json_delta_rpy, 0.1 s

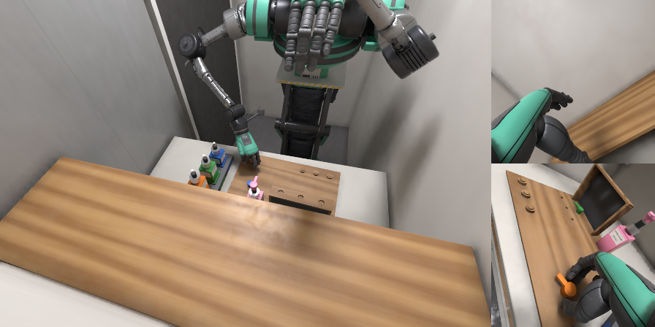R 353 -174 31, 0 0 -100, 77 64 0, 33, tips 15 23 124, 24 71 125, 6 71 125, -10 40 67, -21 39 60. L 582 2 624, 50 0 -87, -87 0 -50, 96, tips 15 12 123, 21 -106 124, 4 -106 125, -13 -107 122, -28 -104 102. Base. Camera 980 46 855, -57 -23 -78, -28 96 -8

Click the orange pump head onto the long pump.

{"right": {"grip": 0.29, "thumb": {"thumb_x": 0.0, "thumb_y": 4.9, "thumb_z": -0.2}, "index": {"index_x": 0.1, "index_y": -4.4, "index_z": -0.7}, "middle": {"middle_x": 0.0, "middle_y": -4.6, "middle_z": 0.2}}}
